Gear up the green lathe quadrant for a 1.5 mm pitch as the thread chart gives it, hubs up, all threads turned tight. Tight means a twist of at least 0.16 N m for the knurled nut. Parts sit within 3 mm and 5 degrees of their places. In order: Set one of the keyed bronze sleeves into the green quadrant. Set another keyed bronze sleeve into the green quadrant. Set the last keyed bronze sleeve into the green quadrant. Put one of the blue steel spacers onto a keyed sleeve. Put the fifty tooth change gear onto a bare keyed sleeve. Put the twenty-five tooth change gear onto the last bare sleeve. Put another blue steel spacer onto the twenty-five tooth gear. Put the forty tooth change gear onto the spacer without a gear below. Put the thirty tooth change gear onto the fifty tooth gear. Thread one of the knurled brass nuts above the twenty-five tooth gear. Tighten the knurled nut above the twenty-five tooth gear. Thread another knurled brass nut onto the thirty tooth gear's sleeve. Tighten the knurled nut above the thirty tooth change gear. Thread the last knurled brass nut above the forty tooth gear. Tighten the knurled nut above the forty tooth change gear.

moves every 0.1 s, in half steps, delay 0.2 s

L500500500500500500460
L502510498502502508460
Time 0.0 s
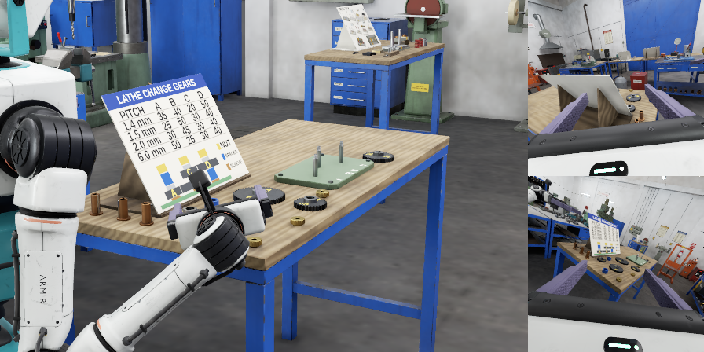C515 R486604583492507599597478510128e431643501 L394587705600507502502499400128e317625642

L506526494503506520460
L510536493502508528460
L512542493504508532460
L511544491504510532460
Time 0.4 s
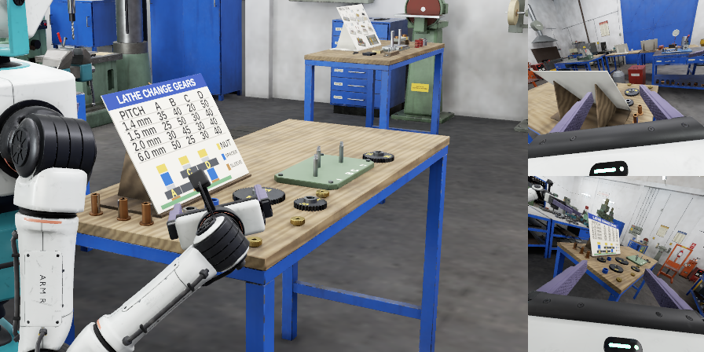C515 R486604583492507599597478510128e431643501 L395592704598520498498500400088e314621645

L510542493504510532500
L508542493504510534500
L508542493504510534500
L508544493504510532500
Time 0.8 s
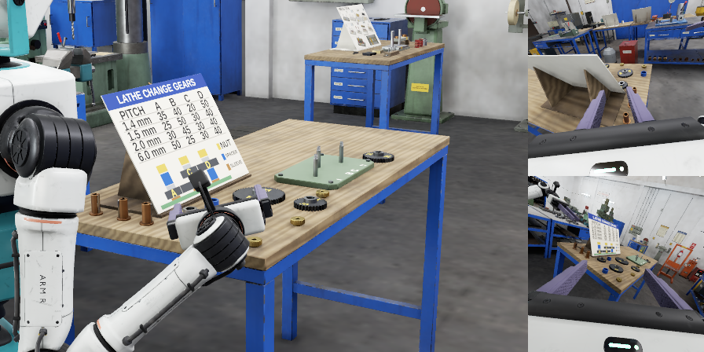C515 R486604583492507599597478510128e431643501 L398602702590544492490502400048e309613651

L510548493504510532500
L510552493504508532500
L510558493504508532500
L513568491504508530500
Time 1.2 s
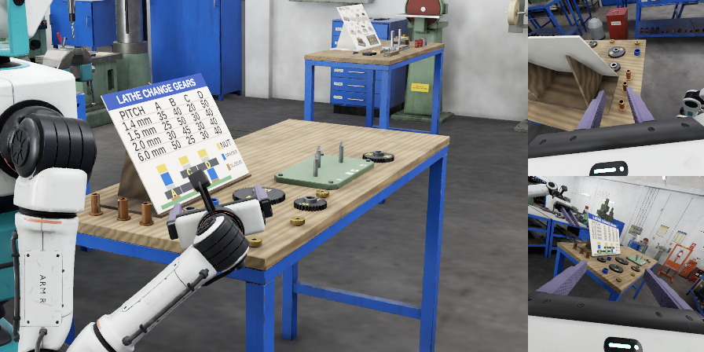C515 R486604583492507599597478509128e431643501 L400612700575565487483501402048e308604657

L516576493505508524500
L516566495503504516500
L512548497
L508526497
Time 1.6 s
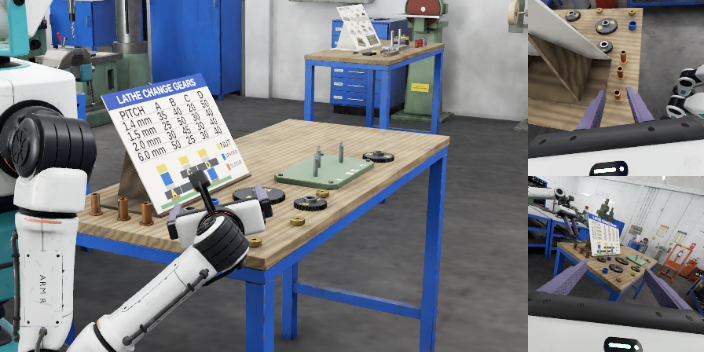C515 R486604583492507599597478509128e431643501 L403627699561578485477500403048e308598662

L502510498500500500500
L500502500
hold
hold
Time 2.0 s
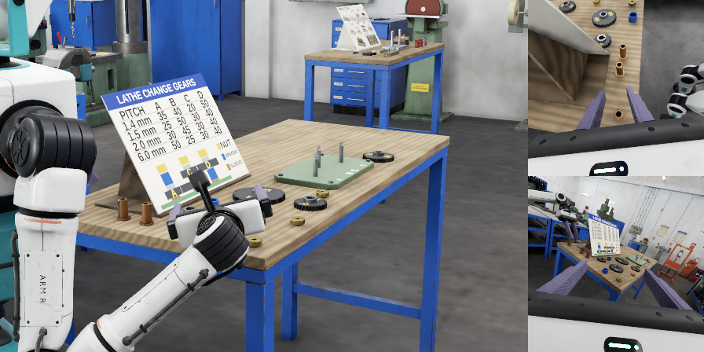C515 R486604583492507599597478510128e431643501 L404631698561578486477500403048e308599661

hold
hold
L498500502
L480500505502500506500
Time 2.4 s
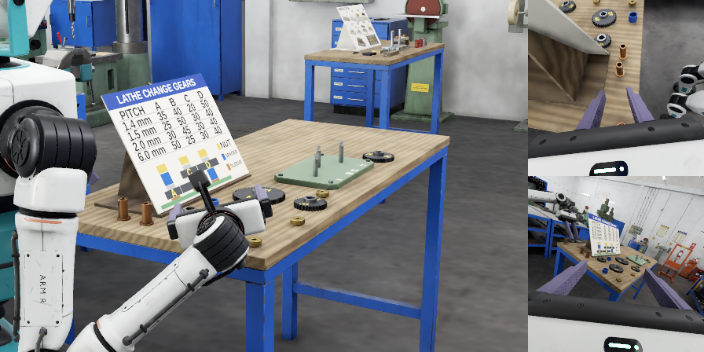C515 R486604583492507599597478510128e431643501 L404631698561578486477500403048e308599661

L459502510503500512500
L435502514505500520500
L421502517505500524500
L431502516505500522500
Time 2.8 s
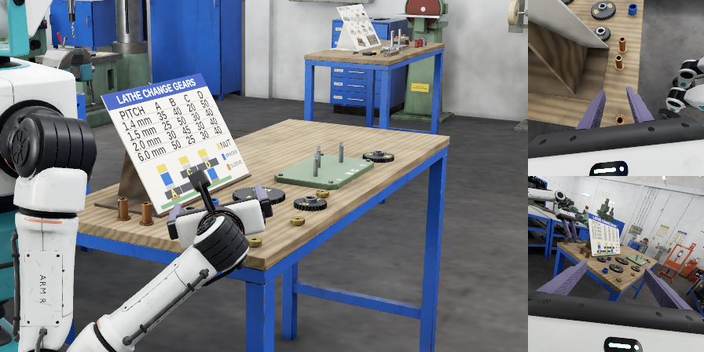C515 R486604583492507599597478510128e431643501 L396631700554583488477500403048e306598660

L451502513503500516500
L476500507
L492500502502502504500
hold
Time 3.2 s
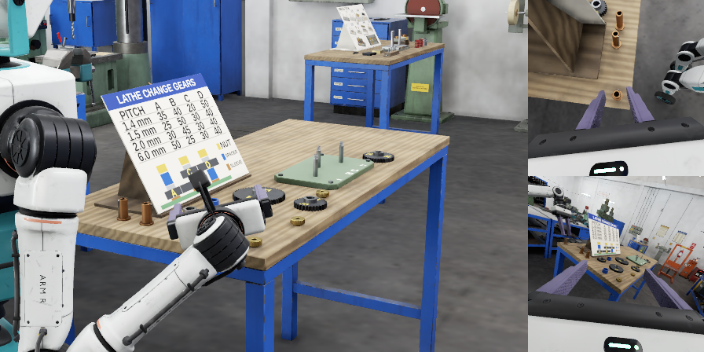C515 R486604583492507599597478510128e431643501 L385631703544589490477500403048e305596660

hold
L506520498
L510536497
L510540497e496502494
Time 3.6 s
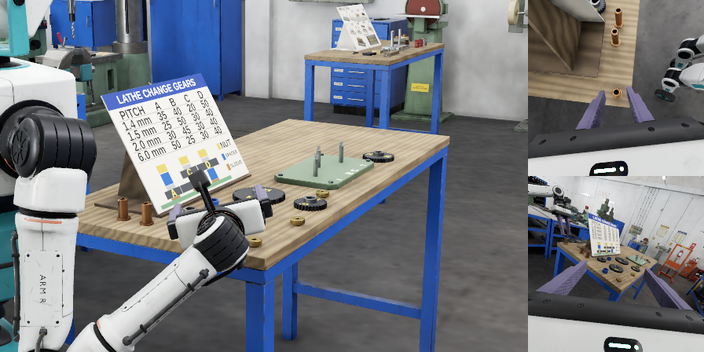C515 R486604583492507599597478510128e431643501 L385633703543590490477500403048e305596660

L508536498
L506532498
L504526498
L502516500
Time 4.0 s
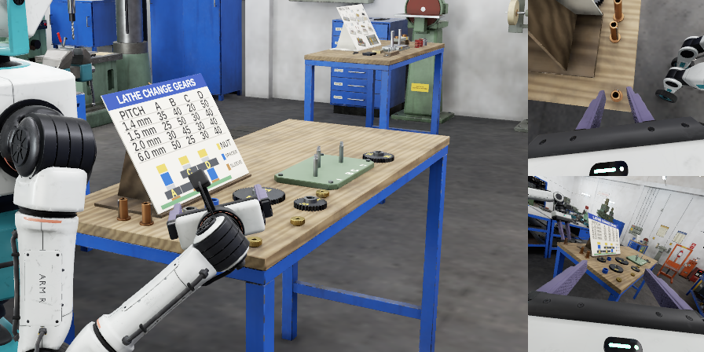C515 R486604583492507599597478510128e431643501 L387641702543590490477500403048e305597659

hold
L500500500
L500500500500500500460
L500500500500500500460
L500500500500500500460
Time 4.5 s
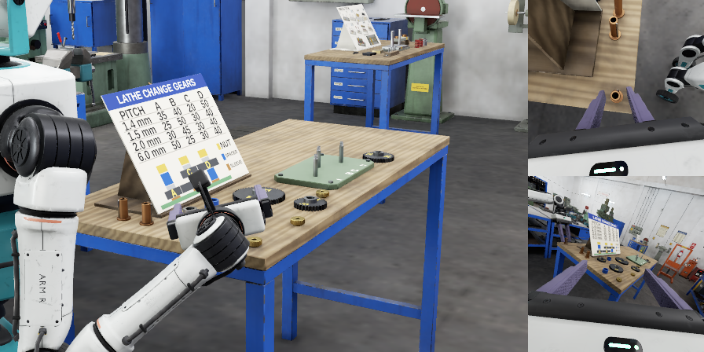C515 R486604583492507599597478510128e431643501 L387643702543590490477500403048e305597658

L500500500500500500460
L500500500500500500475
hold
L500496500
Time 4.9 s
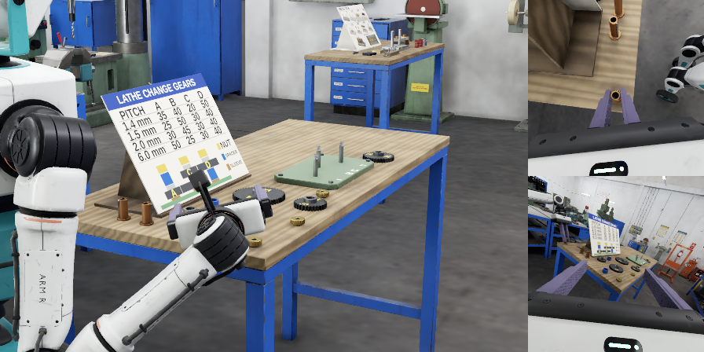C515 R486604583492507599597478510128e431643501 L387643702543590490477500403019e305597658

L500482500
L500462500
L500440500
L500428500
L500438500
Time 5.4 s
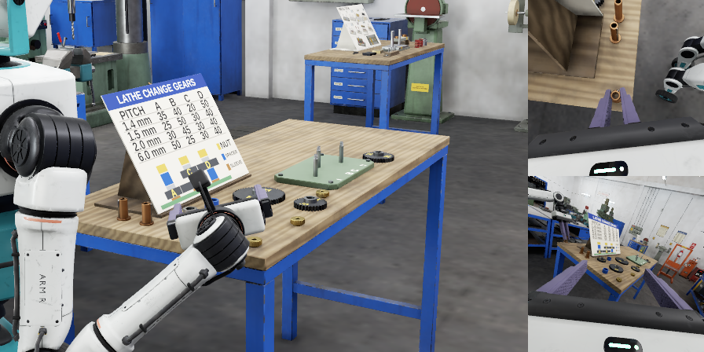C515 R486604583492507599597478510128e431643501 L387635702543590490477500403019e305596660

L500458500
L502478500
hold
L500500500
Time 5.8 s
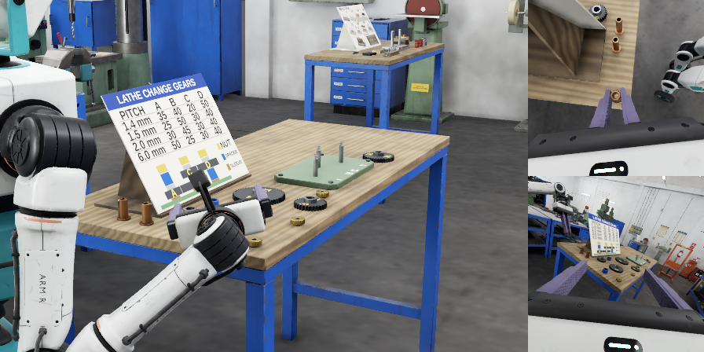C515 R486604583492507599597478510128e431643501 L387626702543590490477500403019e306593663

hold
L500496500
L504482500
L508462502
L512436505
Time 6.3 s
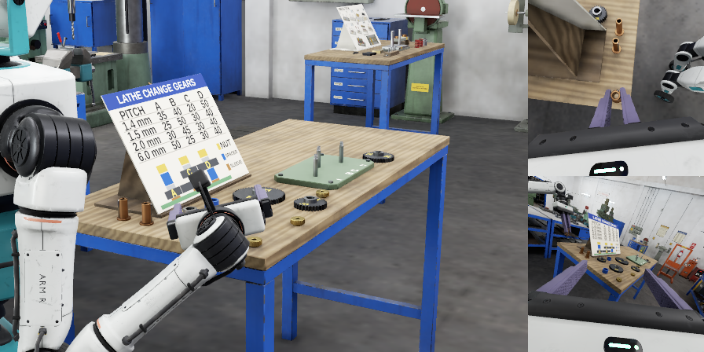C515 R486604583492507599597478510128e431643501 L387624702543590490477500403019e306592663

L516414505
L520402505
L520400505
L520400505
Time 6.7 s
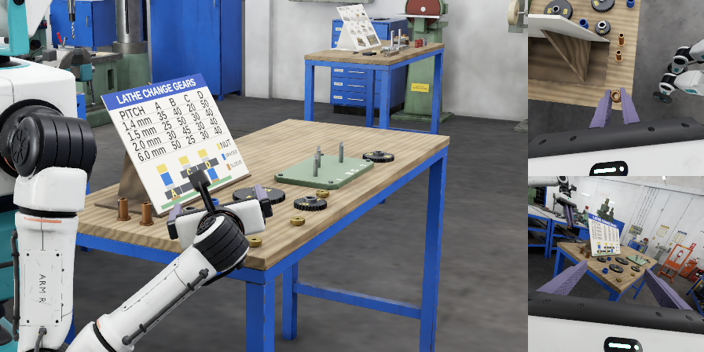C515 R486604583492507599597478509128e431643501 L391607704543590490477500403019e309581670

L522400505
L528400506
L534404508
L539412510e536414508
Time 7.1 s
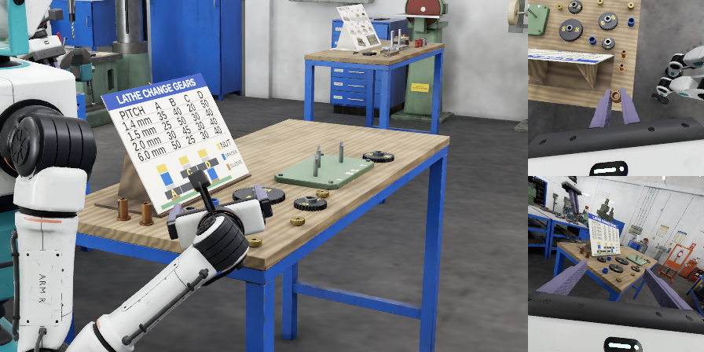C515 R486604583492507599597478509128e431643501 L396585705543590490476500403019e313561674

L541422513
L535442510
L526462508
L512482503
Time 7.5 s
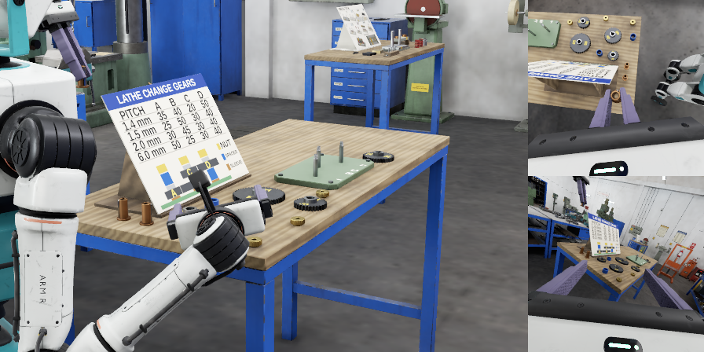C515 R486604583492507599597478509128e431643501 L404568707543590489476500403019e322544676

L504494502
hold
hold
hold
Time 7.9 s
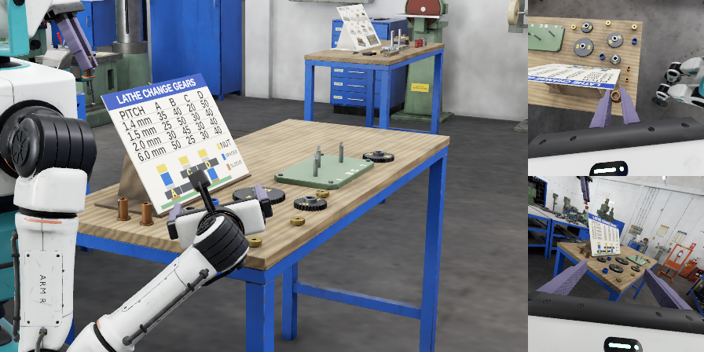C515 R486604583492507599597478510128e431643501 L406565708543590490477500403019e323541676

B502500496
B504500488
B507500479
B511500471
L502500498 B514499463
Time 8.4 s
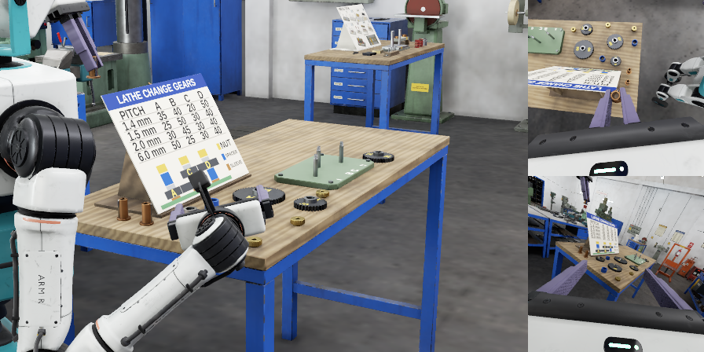C515 R488604580495507600597478506128e431643500 L412566708543590488473500404019e329542679

B517499456
R502500498 B519499449
R500500498 L502500500 B521499443
B523499437
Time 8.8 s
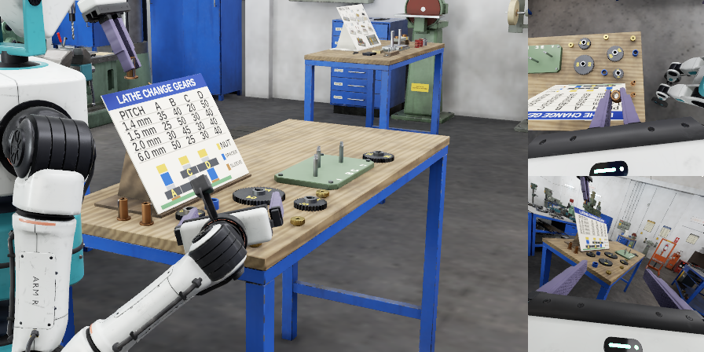C515 R497604569511507599597478491128e429643499 L442566707540590482459500409019e351541689

B525499432
B527498427
B528498424
L502498498 B529498421
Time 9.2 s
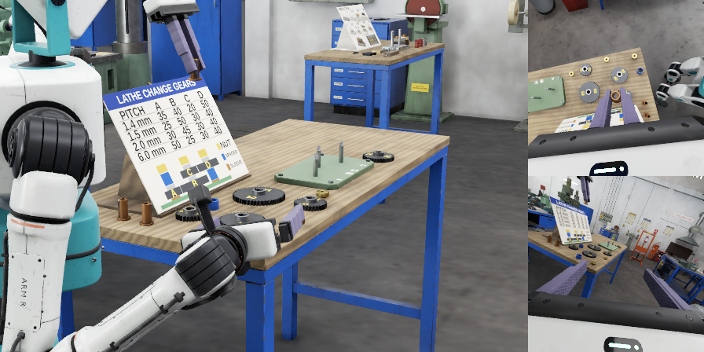C515 R505604554529507596594478473128e425643498 L477566700536590475443500418019e388541700

R500500498 B530498419
B530498419
B530497419
B530497420
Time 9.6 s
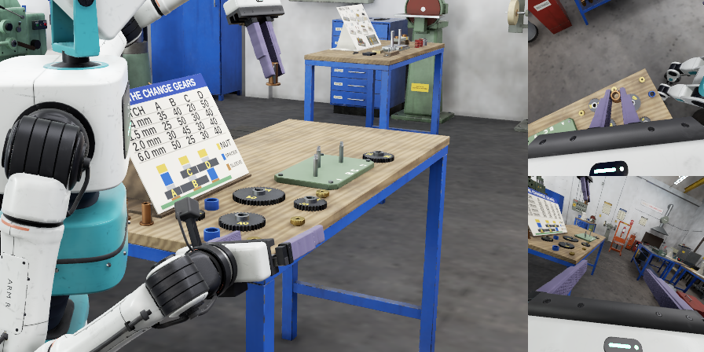C515 R512604532551507586585478451128e421643497 L520566680529590467424500434019e435541702

B529498421
B528498424
B526498428
R500500500 B525499433
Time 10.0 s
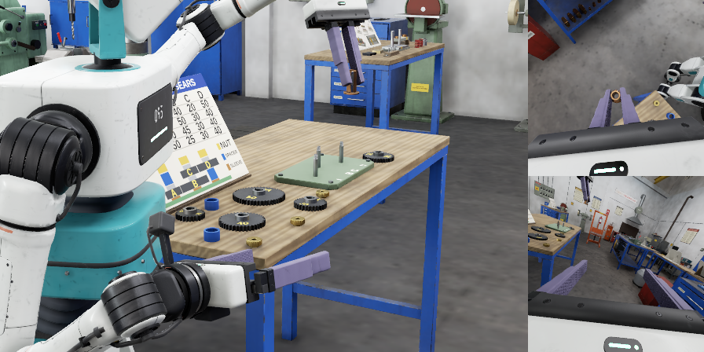C515 R514604509570507571570478432128e416643497 L557566651520590461411500455019e479541693

B523499438
B521499443
B518499449
L498498502 B516499457
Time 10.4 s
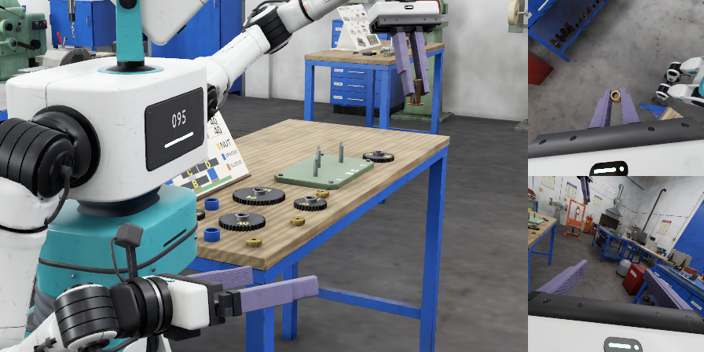C515 R511604491583507556556478420128e413643498 L581566622512590458404500473019e512541678

R500500502 B513500465
B510500472
B507500480
L498498502 B504500489
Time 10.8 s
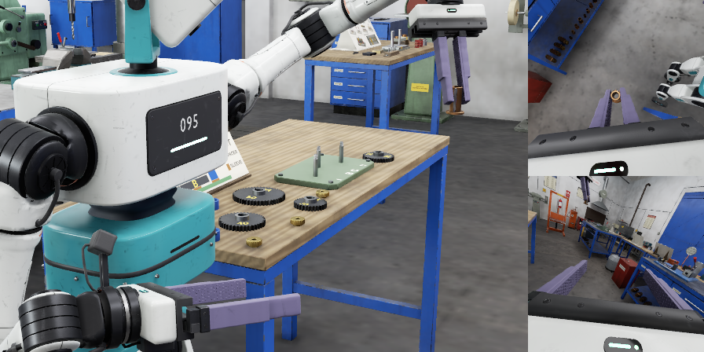C515 R507604481588507546547478414128e411643499 L592566603507590457401500484019e530541667

B503500498
R502498502 L498500504498498500500 B506500506
L500500502 B512500514
B520500523
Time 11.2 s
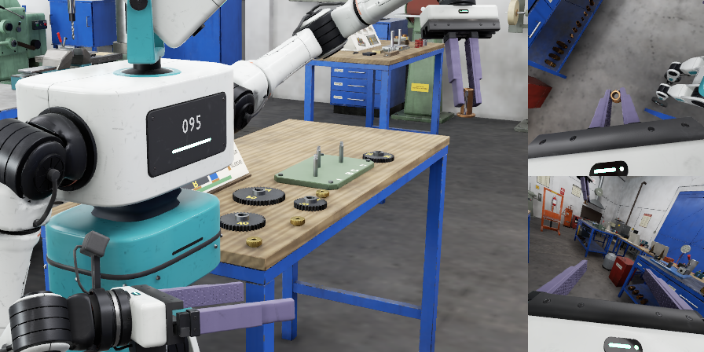C515 R508604480589507545545478414128e412643499 L593565601507589456401500484019e533542665

R502502500 B528501531
L502500500 B535501538
B541502545
L500500502 B546502553
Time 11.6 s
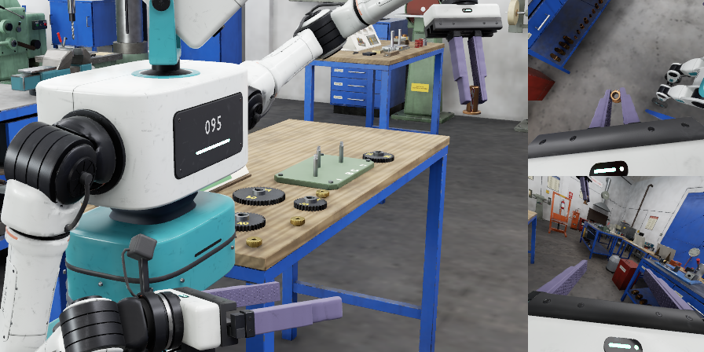C515 R526604481585507553553478418128e428643491 L599565609511589457403500475019e533542668

B551503559
B556503564
B561504569
R502500500 B565504573
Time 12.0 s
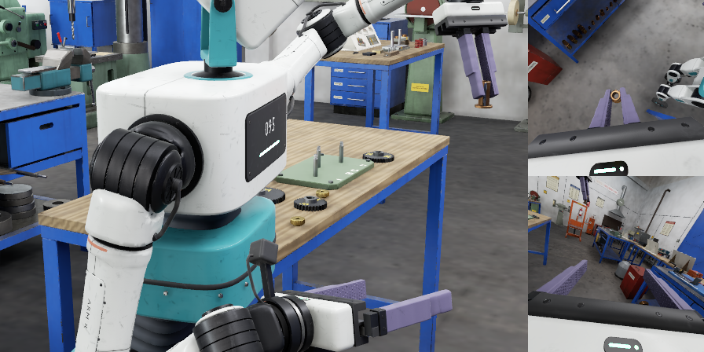C515 R559604487574507567567478429128e461643480 L609565627519589459409500459019e533542673

R502500502 B567505576
B569505578
L498500502 B570505579
B570505580
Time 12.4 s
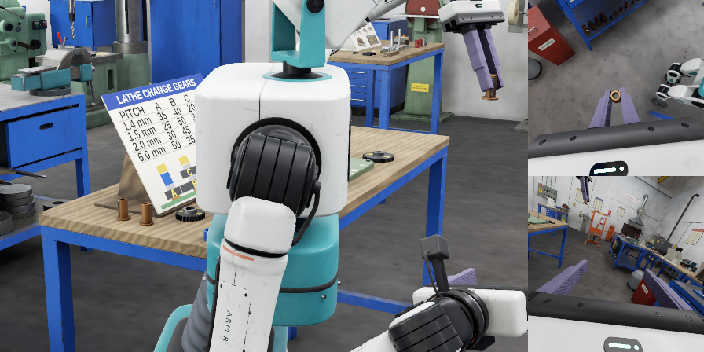C515 R601604504556507582581478446128e507643474 L617565651528589465421500439019e533542679

B570506580
B569506579
B568505577
B565504574
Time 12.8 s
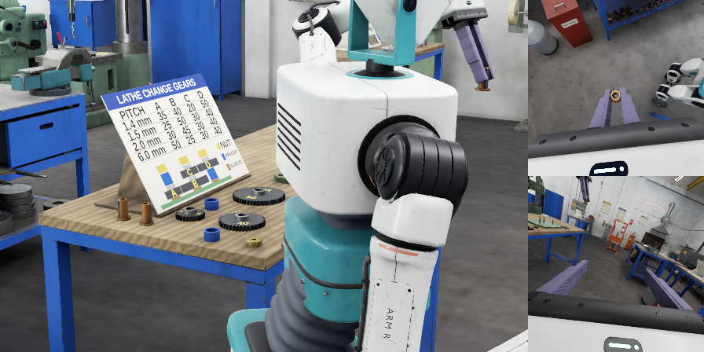C515 R643604536532507595593478470128e555643480 L618566682536589473441500420019e530542685

R500500500500500500500 B561504570
R498500500 B557503565
B553503560
L500500500500500502500 B548502554
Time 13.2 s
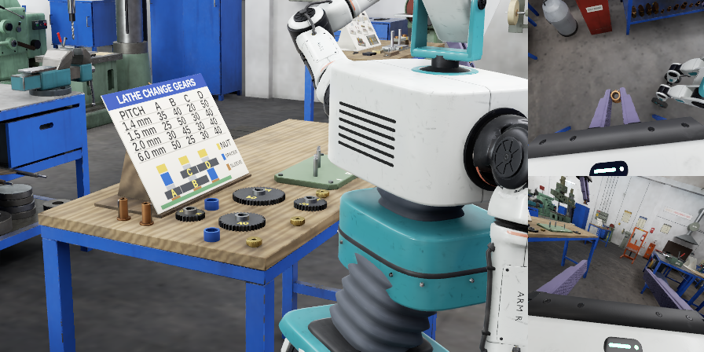C515 R666604564513507599597478489128e596643495 L615566703541589481457500410019e527542689

R500498498 B542502548
L500498498 B535501541
L500498498 B529501533
L500498498 B522501525
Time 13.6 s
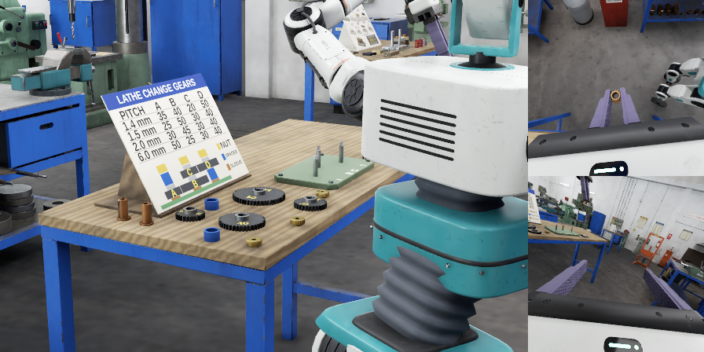C515 R681604589498507600598478503128e621643510 L609566719542590487471499404019e525542692

R500500498 B515500516
R498500496 L500498498 B507500508
B503500504
B505500505
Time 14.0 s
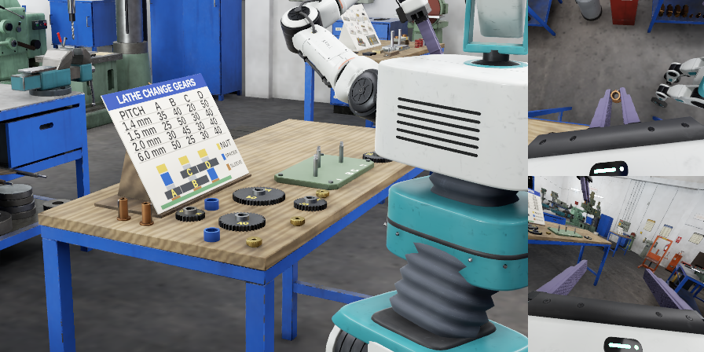C515 R685604598493507599597478508128e630643517 L607566724543590489476499403019e524542693

B512500509
B519500515
B525500520
R500500502 B530501525
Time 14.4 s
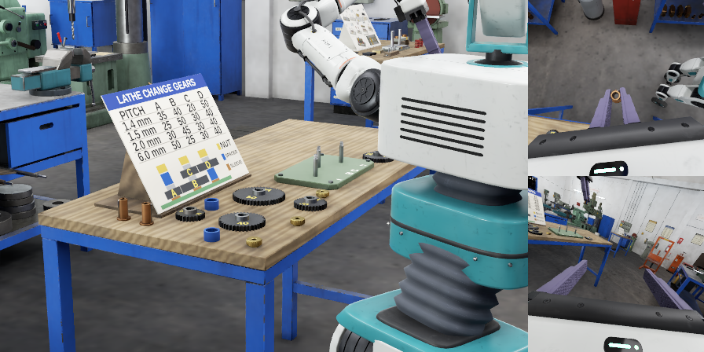C515 R688604603490507599597478511128e635643521 L606565727543590490479500402019e524541695

B536501529
B541501534
R502500502 L500502502 B545501538
B550502542
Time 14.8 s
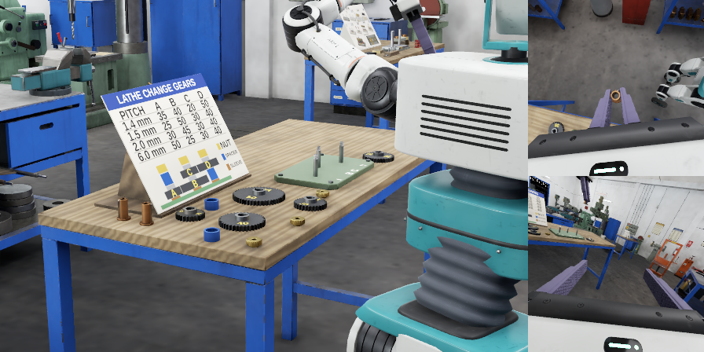C515 R696604622482507598596478519128e651643535 L604565739544590494487500401019e526542699

B554502545
L500500502 B558503548
B561503551
B565503553
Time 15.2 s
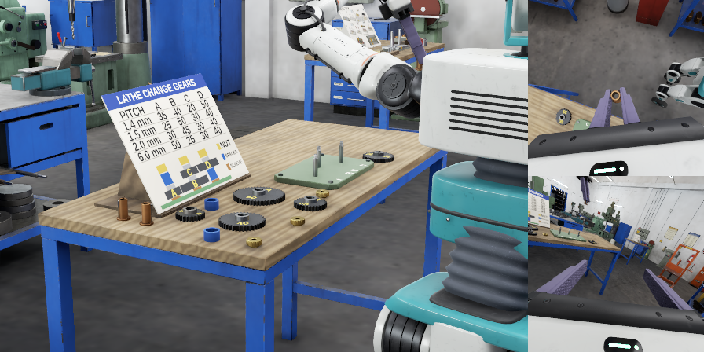C515 R706604653468507595592478532128e673643561 L599566755544590500501500400019e526542705

B567503556
B569504558
B571504559
L498500500 B572504559
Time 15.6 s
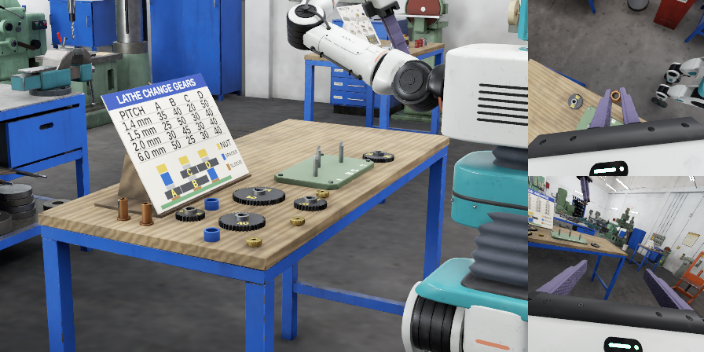C515 R712604692453507588585478548128e695643596 L589565775544590508518500402019e526542713

B572504560
B572504560
R498500500 B572504560
B572504560
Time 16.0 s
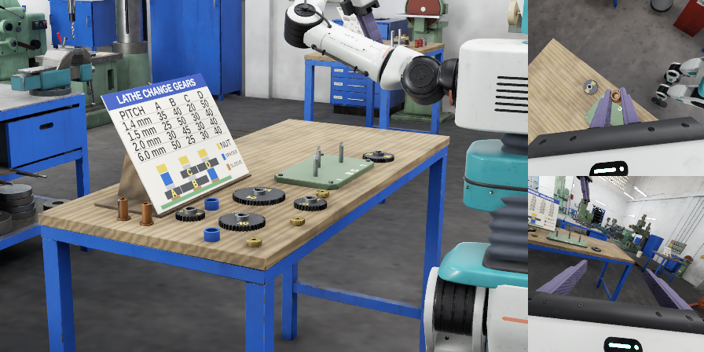C515 R711604736437507578575478562128e713643638 L575565794542590516536500407019e525542722

B570504559
B568504556
B566503554
B563503552
